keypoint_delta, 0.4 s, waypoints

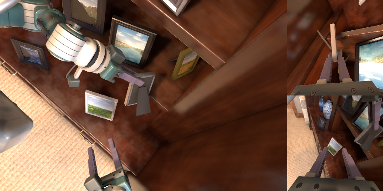R -6 597 40, -19 64 74, 89 -20 41, 45. L 81 564 222, 71 70 -1, -38 39 84, 14. Camera 1048, 16 94 29, 99 -17 0

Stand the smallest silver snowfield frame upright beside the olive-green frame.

R500500500500500500500500500 L558476476482483580479506604
